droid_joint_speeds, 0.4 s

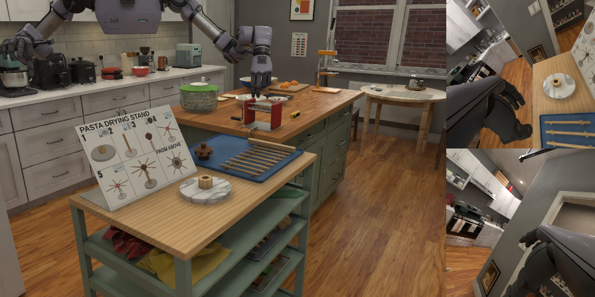R joints -22 48 135 -7 -40 60, 470 -346 451, 62 9 -78, 79 -9 61, 96, tips 15 -12 123, 26 105 124, 5 106 125, -16 106 122, -40 102 103. L joints 12 45 102 54 -76 -9, 513 456 333, -4 1 -100, -94 33 4, 38, tips 15 -20 124, 23 -73 125, 5 -73 125, -11 -40 66, -27 -38 60. Torso joints 759. Base. Camera 1795 48 592, -92 20 -34, 21 98 0

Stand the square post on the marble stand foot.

[0.00, 0.00, 0.00, 0.00, 0.00, 0.00, 0.00, 0.000, 0.000, 0.000, 0.000, 0.000, 0.000, 0.000, 0.000, 0.000, 0.000, 0.000, 0.000, 0.000, 0.000, 0.000, -0.56, 0.46, -0.29, 0.84, 0.64, -0.97, 0.60, 0.000, 0.000, 0.000, 0.000, 0.000, 0.000, 0.000, 0.000, 0.000, 0.000, 0.000, 0.000, 0.000, 0.000, 0.000, 0.000, 0.000, 0.000, 0.000]
